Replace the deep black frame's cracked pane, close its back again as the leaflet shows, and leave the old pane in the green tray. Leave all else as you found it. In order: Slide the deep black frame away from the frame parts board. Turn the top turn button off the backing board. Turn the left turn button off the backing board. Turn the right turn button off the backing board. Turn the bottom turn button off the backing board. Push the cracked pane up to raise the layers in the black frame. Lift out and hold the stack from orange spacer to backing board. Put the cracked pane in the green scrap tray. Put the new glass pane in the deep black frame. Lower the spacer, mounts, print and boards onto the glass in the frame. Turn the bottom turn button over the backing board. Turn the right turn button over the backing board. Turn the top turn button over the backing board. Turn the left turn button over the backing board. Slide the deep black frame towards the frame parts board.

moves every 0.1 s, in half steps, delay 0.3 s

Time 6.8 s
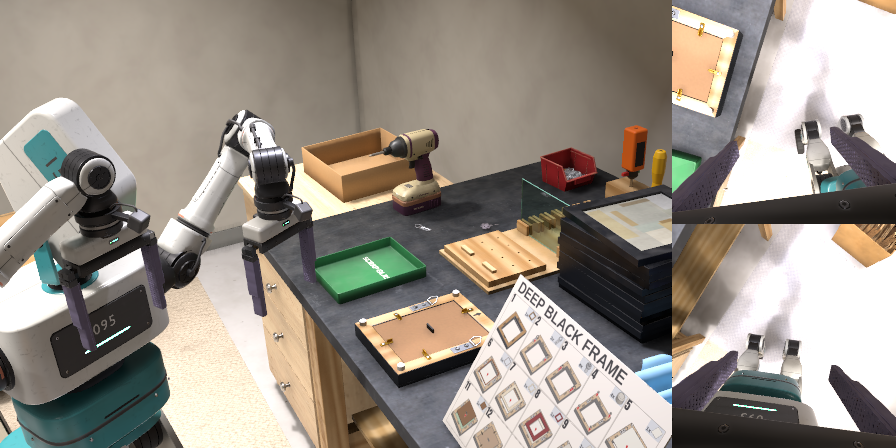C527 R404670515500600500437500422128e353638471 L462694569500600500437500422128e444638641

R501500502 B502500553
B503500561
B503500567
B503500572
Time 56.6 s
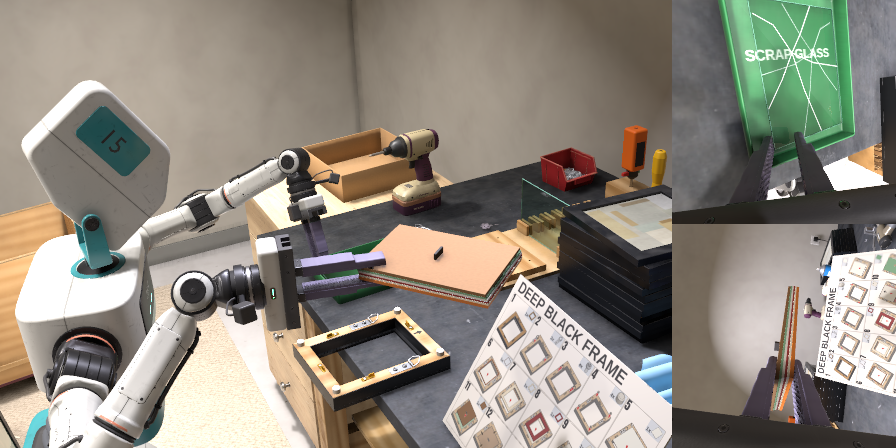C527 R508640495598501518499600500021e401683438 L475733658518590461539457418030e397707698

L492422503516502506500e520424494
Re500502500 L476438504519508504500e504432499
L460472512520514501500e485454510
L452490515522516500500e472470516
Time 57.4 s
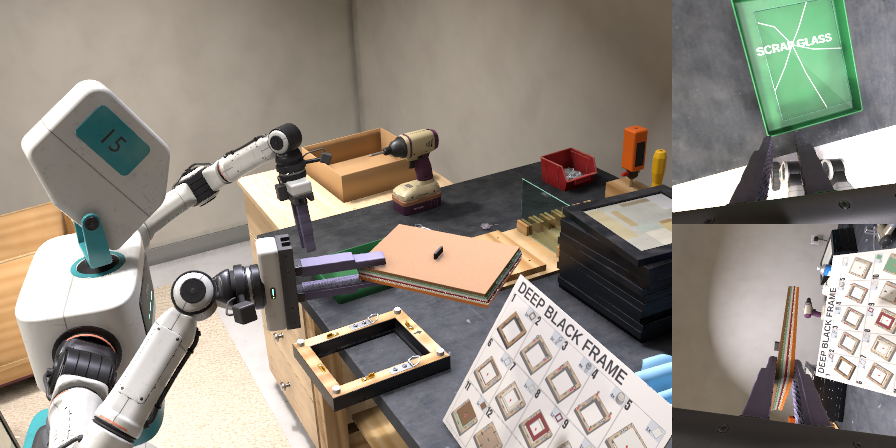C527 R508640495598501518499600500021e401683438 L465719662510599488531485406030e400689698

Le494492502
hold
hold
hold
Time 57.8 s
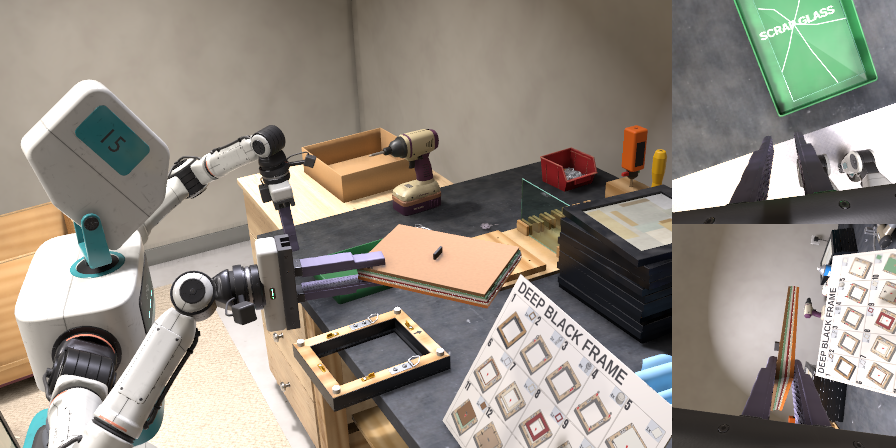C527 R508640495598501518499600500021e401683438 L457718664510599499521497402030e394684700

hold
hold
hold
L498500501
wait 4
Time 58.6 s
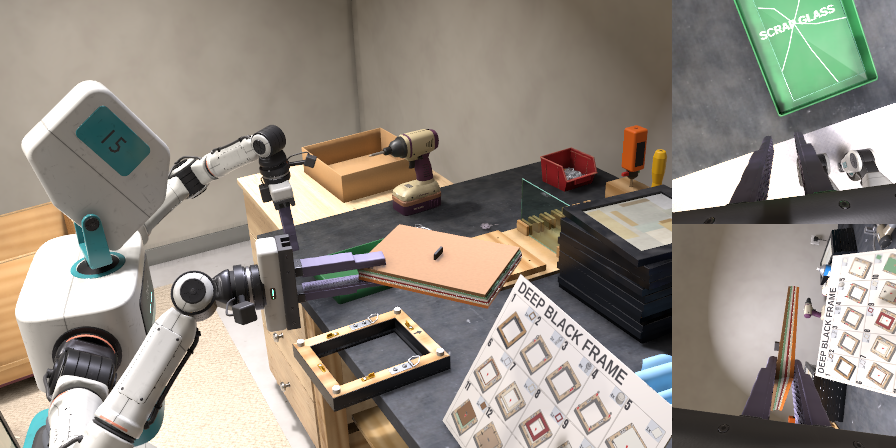C527 R508640495598501518499600500021e401683438 L457718664509600499521497402030e394684700

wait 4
L500498500
R500488500e500494500 L500490500e502490499
R500472500e500478500 L500474500e502476499
R498458501e503464501 L500460500e502466499
R498450501e503458501 L500452500e503458498
R500454500e500460500 L500454500e502458499
R499458498e499464498 L500460500e500462500
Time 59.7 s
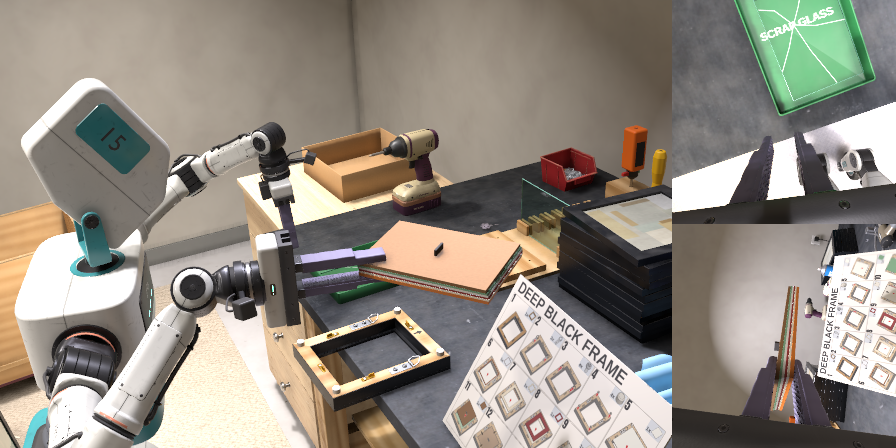C527 R508637495598501518499600500021e401681438 L457715664509600499521497402030e394682700

R497460499e499464498 L500462500e500462500
R498456501e499460498 L500458500e500458500
R500454500e500458500 L498458501e498456501
R500462500e496462498 L497464499e497458502
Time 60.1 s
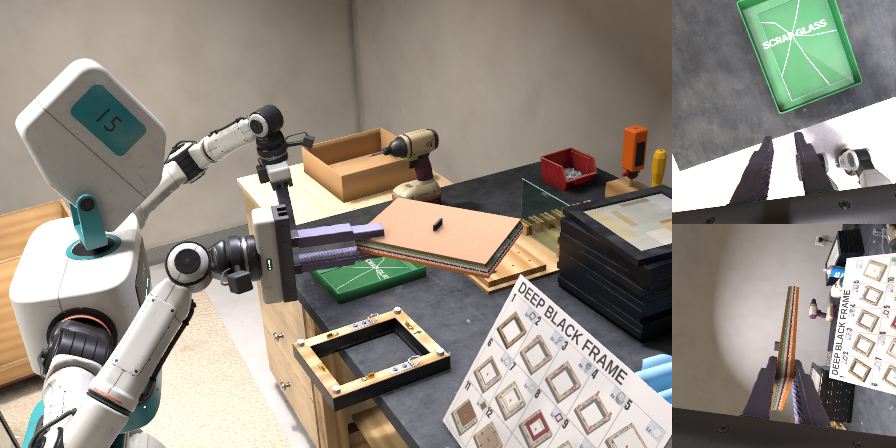C527 R508627495598501518499600500021e401671438 L457705664509600499521497402030e394673700

R500478500e493476497 L499478498e497470502
hold
hold
hold
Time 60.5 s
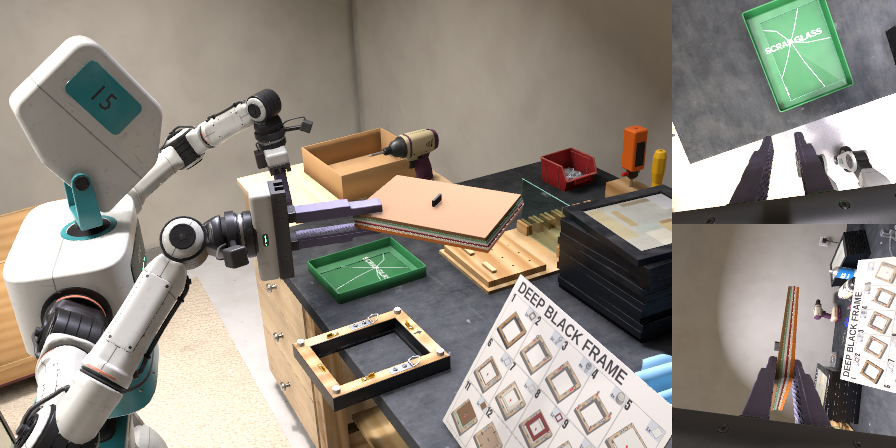C527 R508618495598501518499600500021e401662438 L457696664509600499521497402030e394663700

hold
hold
hold
B501500504
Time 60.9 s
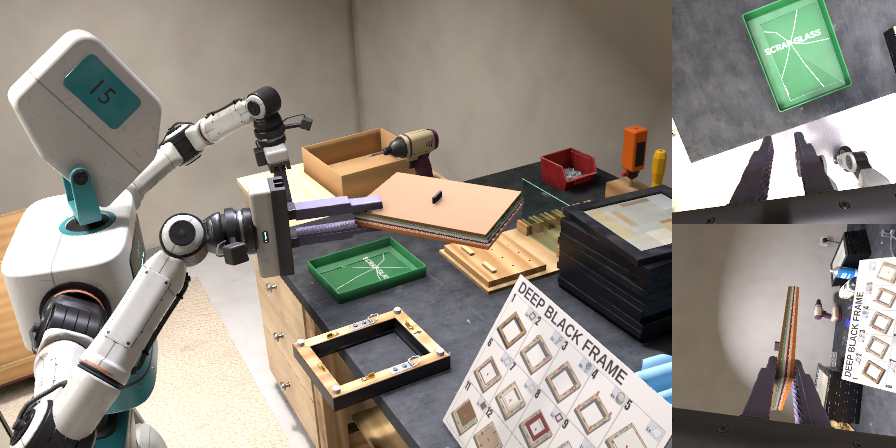C527 R508618495598501518499600500021e401661438 L457696664509600499522497402030e394662700

B505500514
B509500529
R503498505 L501502504 B514501543
B517501554
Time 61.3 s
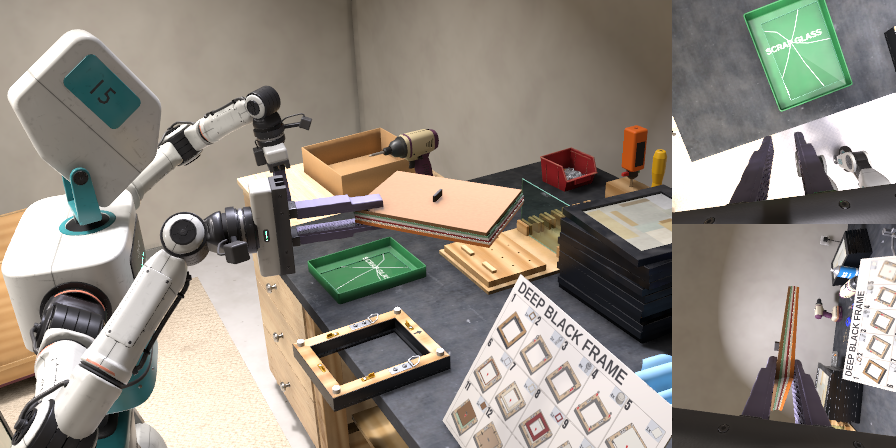C527 R509617496598501519499600500021e401661438 L457695664509600499522497403030e394662700

B520501563
R501498502 L498500501 B522501569
B523501572
R499498503 B522502571
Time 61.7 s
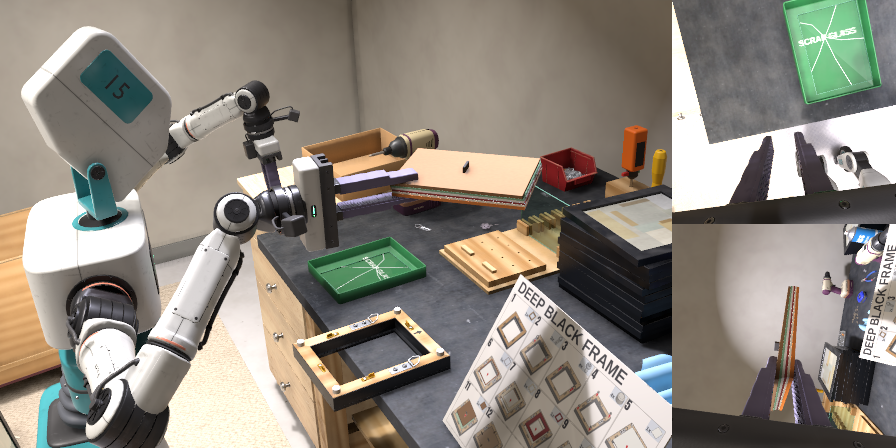C527 R524617520595501532499600500021e423661446 L448696679510600500536497407030e383662705

B521502568
L497500499500498500500 B519501561
L500500500 B516500552
R499498496 B513500541
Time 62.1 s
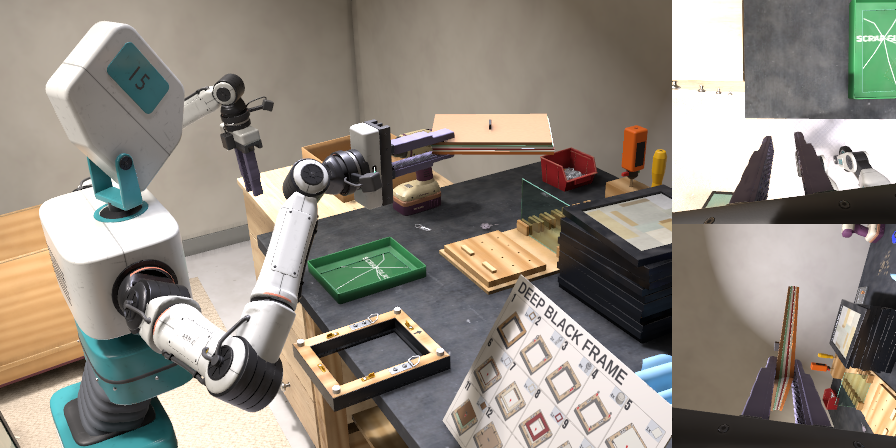C527 R541617561585501552499600500021e457660466 L432696699509600502555497417030e362662710

L501498497 B509501528
R497496495 B504501513
R497496492 L501498497500502500500 B506500496
L501498497 B517499478
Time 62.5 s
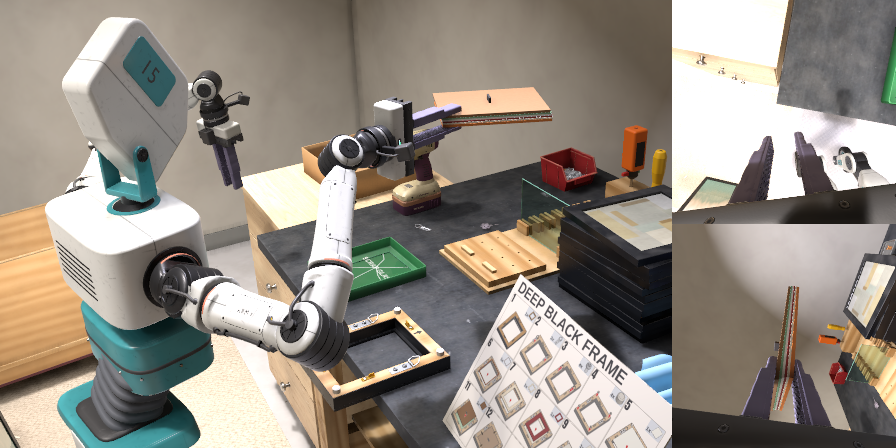C527 R547617590577501564499600499021e480660485 L418696711509600503568496427030e346662711

B533499462
R509504503 L508504504 B546498448
L507504503 B553497440
B554497438
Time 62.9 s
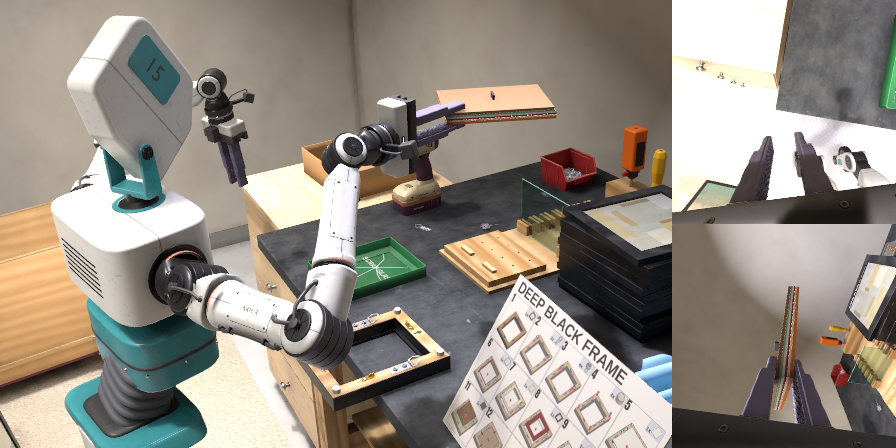C527 R550617586579501562499600500021e483661487 L426695712510599503565496424030e350662714

B550497442
B541498451
B528499466
L494496499 B513500484
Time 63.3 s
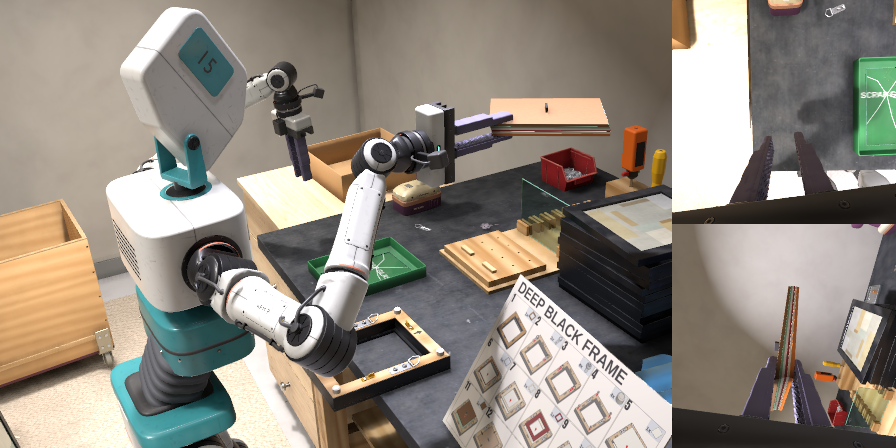C527 R570617566589501545499600500021e483661482 L474696714509600501548497412030e403662732

R491494501 L493496500 B502500494
R493494504 B499500490
B501500479
R504502495 B503500467
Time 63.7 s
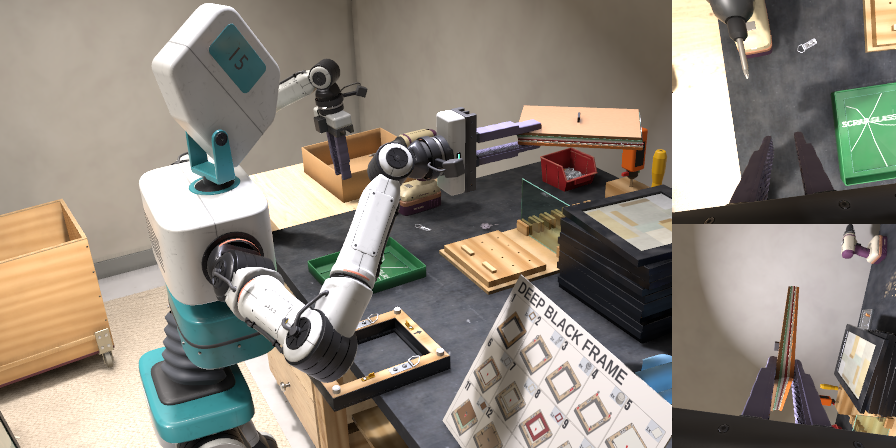C527 R575618559592501539499600500021e482661481 L489696713509600501542497409030e420662735

B504500458
B505500450
R497496499501502497500 B505500442
L502500499 B505499435
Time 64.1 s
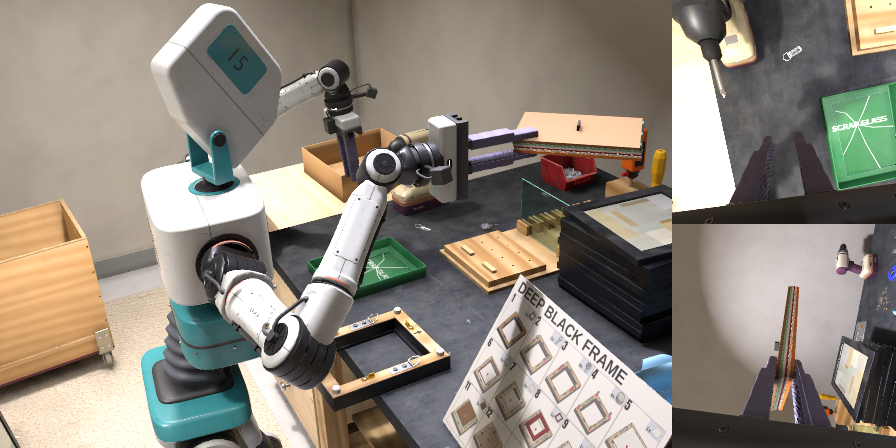C527 R572618547595501532499600500021e476661477 L498696707510600500535496406030e427662734

R499498498 B506499430
B506500427
L500500500 B506500424
B506500422
